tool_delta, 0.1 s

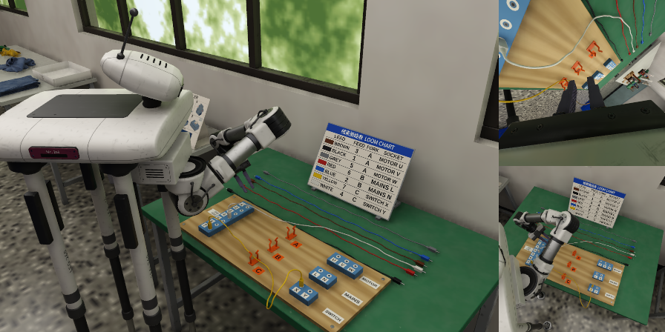R -46 888 1453, 48 72 -50, 88 -42 24, 21. Base. Camera 1080, -2 48 88, 100 5 0

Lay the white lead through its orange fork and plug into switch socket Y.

R486531524499499519500 B500500500
